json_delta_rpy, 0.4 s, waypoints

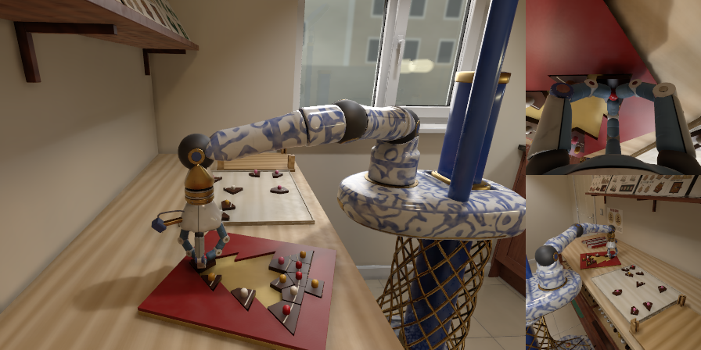R 615 301 26, -1 1 -100, 2 -100 -1, 9, tips 0 -13 132, 11 6 132, -11 6 132. Base. Camera 525 908 435, -6 -95 -32, -100 6 2

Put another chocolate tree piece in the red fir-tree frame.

{"arm": {"position": {"x": 3.8, "y": -0.9, "z": -3.3}, "rotation": {"roll": -0.4, "pitch": -0.4, "yaw": 0.7}, "grip": 0.00, "thumb": {"thumb_x": 0.0, "thumb_y": 2.0, "thumb_z": -1.0}, "index": {"index_x": -2.0, "index_y": -1.5, "index_z": -1.5}, "middle": {"middle_x": 2.0, "middle_y": -1.5, "middle_z": -1.5}}, "base": {"forward": -1.1, "left": -0.1, "turn_left": 0.0}}
